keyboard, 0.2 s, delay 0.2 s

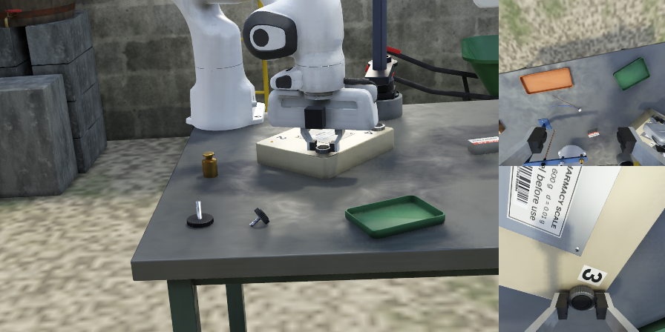R 103 445 1373, 0 100 0, 93 0 -37, 29. L 394 204 1065, 0 100 0, -97 0 25, 80. Camera 504, -2 33 94, 100 8 0

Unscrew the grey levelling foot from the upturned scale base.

R> q24 x4
